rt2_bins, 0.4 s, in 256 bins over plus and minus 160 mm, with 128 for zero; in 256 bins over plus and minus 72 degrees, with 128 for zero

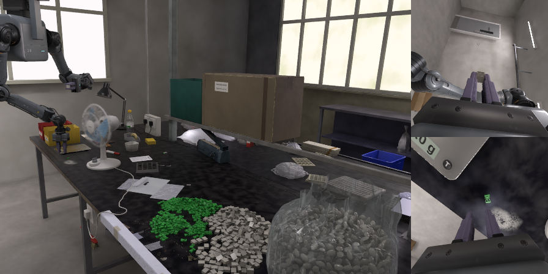R 251 -70 59, 0 0 -100, 98 17 0, 27. L 283 8 483, 0 -100 0, 0 0 100, 16. Base. Camera 1462 -1989 697, -12 96 -24, 99 13 3

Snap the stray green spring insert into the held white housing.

0 143 132 127 130 128 130 182 128 128 128 128 128 128 255 128 128 128
